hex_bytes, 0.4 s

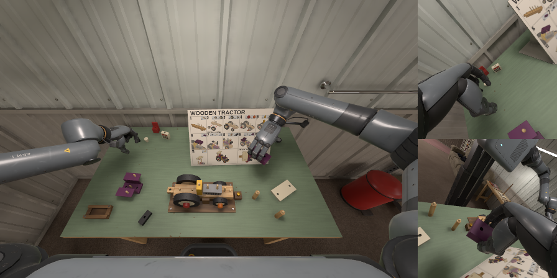R 218 511 347, -13 98 -16, -68 -21 -70, 43, tips 17 16 124, 26 75 125, 6 75 124, -15 75 121. L -345 513 394, 1 100 0, -18 0 -98, 28, tips 17 -16 123, 26 -77 125, 6 -44 75, -13 -40 66. Base. Head 0 50. Camera 1526, 0 77 64, 100 0 0

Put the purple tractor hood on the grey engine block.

625C118CA8078BD49AB5B800800800800800800800800800800800800800800800800800800B36800800800800800800800800800800800800800800800800800
